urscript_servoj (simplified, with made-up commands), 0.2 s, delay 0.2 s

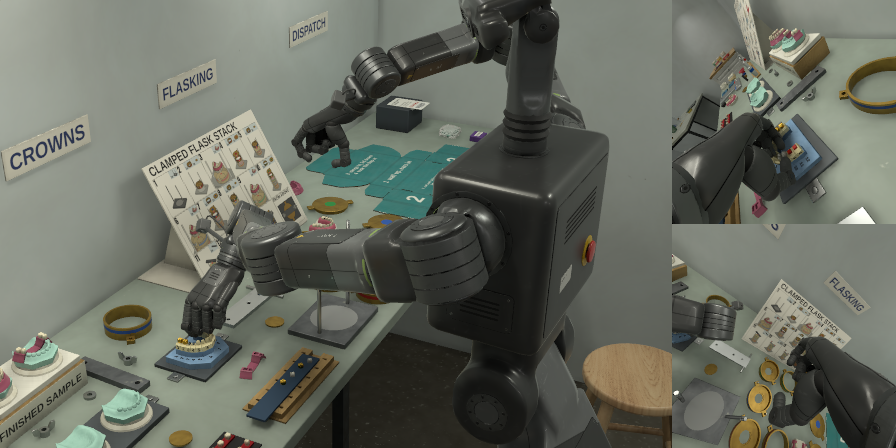R joints 128 53 -118 121 -105 66 -109, 454 -210 301, 0 0 -100, 100 0 0, 28, tips 16 17 107, 16 77 108, 6 43 74, -10 40 66, -21 39 60. L joints 70 -9 -90 38 46 -105 133, 546 58 39, 1 7 -100, -10 -99 -7, 4, tips 18 -32 106, 18 -61 108, 6 -43 74, -10 -40 66, -21 -39 59. Torso joints 382. Base. Camera -383 1159 944, 46 -78 -43, -86 -51 0
right: servoj([2.2255, 0.9292, -2.0662, 2.1067, -1.8323, 1.1532, -1.9090])
right: rq_move(181)
right: set_thumb([0.016, 0.017, 0.107])
right: set_index([0.016, 0.077, 0.108])
right: set_middle([0.006, 0.043, 0.074])
right: set_ring([-0.010, 0.040, 0.066])
right: set_little([-0.021, 0.039, 0.060])
left: servoj([1.2216, -0.1554, -1.5745, 0.6703, 0.7961, -1.8329, 2.3223])
left: rq_move(243)
left: set_thumb([0.018, -0.032, 0.106])
left: set_index([0.018, -0.061, 0.108])
left: set_middle([0.006, -0.043, 0.074])
left: set_ring([-0.010, -0.040, 0.066])
left: set_little([-0.021, -0.039, 0.059])
set_torso([0.382])
set_base([0.000, 0.000, 0.0000])

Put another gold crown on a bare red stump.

right: servoj([2.2256, 0.9278, -2.0659, 2.1073, -1.8326, 1.1539, -1.9073])
right: set_middle([0.006, 0.044, 0.074])
right: set_ring([-0.010, 0.041, 0.065])
left: servoj([1.2563, -0.0339, -1.5711, 0.9502, 0.7982, -1.8945, 2.3150])
left: set_index([0.018, -0.062, 0.108])
